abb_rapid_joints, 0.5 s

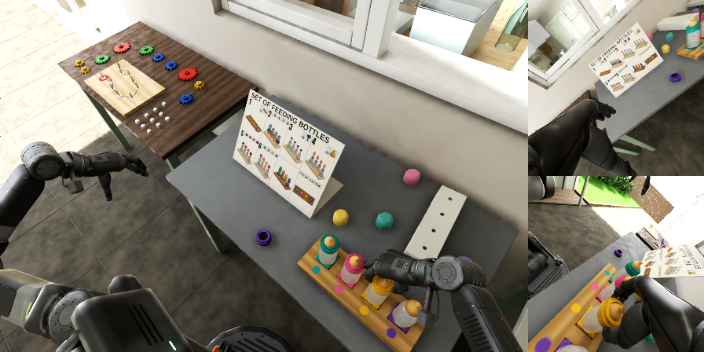R joints 110 72 -114 103 125 -61 -62, 410 -297 148, 0 -1 -100, 16 99 -1, 45, tips 15 14 124, 23 74 126, 6 73 125, -10 43 56, -22 42 51. L joints 101 103 -71 118 103 -77 -2, 329 433 294, 0 -1 -100, -94 34 0, 96, tips 15 12 123, 21 -106 124, 4 -106 125, -13 -107 122, -28 -104 102. Torso joints 279. Base. Camera 97 -199 974, 49 33 -81, 45 -89 -10
T_ROB_R: MoveAbsJ [109.5,72.4,-113.6,102.9,125.2,-60.9,-62.1], vmax, fine, tool0;
T_ROB_R: g_MoveTo 44.5;
T_ROB_R: Set_thumb [15.0,14.3,124.4];
T_ROB_R: Set_index [23.4,74.3,125.6];
T_ROB_R: Set_middle [6.0,73.3,125.1];
T_ROB_R: Set_ring [-10.4,42.9,55.7];
T_ROB_R: Set_little [-22.1,42.2,51.0];
T_ROB_L: MoveAbsJ [100.5,103.2,-71.0,118.4,103.3,-76.7,-2.1], vmax, fine, tool0;
T_ROB_L: g_MoveTo 96.0;
T_ROB_L: Set_thumb [15.1,12.0,123.1];
T_ROB_L: Set_index [21.1,-105.7,124.2];
T_ROB_L: Set_middle [4.0,-106.2,125.3];
T_ROB_L: Set_ring [-12.5,-106.9,121.5];
T_ROB_L: Set_little [-28.1,-104.4,102.2];
Set_torso [278.6];
Set_base [0.0,0.0,0.0];

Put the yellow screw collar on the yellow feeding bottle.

T_ROB_R: MoveAbsJ [113.8,81.6,-117.7,122.8,80.8,-46.6,13.4], vmax, fine, tool0;
T_ROB_R: g_MoveTo 29.6;
T_ROB_R: Set_thumb [17.1,37.5,120.3];
T_ROB_R: Set_index [22.9,63.0,123.3];
T_ROB_R: Set_middle [6.3,62.0,122.0];
T_ROB_R: Set_ring [-10.6,43.2,55.4];
T_ROB_R: Set_little [-21.5,41.3,50.7];
T_ROB_L: MoveAbsJ [100.3,103.3,-71.5,118.5,103.1,-76.2,-2.2], vmax, fine, tool0;
Set_torso [281.1];
Set_base [0.2,0.1,0.0];
